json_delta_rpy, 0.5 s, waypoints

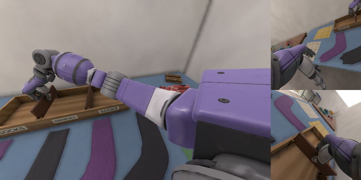R 724 -81 83, 16 -6 -98, 48 88 3, 2, tips 15 36 124, 22 54 126, 4 53 125, -13 49 121. L 393 418 214, 0 0 -100, -100 0 0, 96, tips 15 12 123, 21 -106 124, 4 -106 125, -13 -107 122. Base. Head -55 38. Camera 173 -71 396, 45 -65 -62, -82 -57 0

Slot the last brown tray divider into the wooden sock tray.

{"right": {"position": {"x": -0.6, "y": -0.2, "z": -12.6}, "rotation": {"roll": 0.0, "pitch": 0.0, "yaw": 0.1}, "grip": 0.00, "thumb": {"thumb_x": -5.4, "thumb_y": 25.4, "thumb_z": -11.2}, "index": {"index_x": -2.5, "index_y": -18.9, "index_z": -9.0}, "middle": {"middle_x": 0.1, "middle_y": -2.0, "middle_z": -1.0}, "ring": {"ring_x": 1.3, "ring_y": -6.3, "ring_z": -3.1}}, "base": {"forward": 0.0, "left": 0.1, "turn_left": 0.0}}
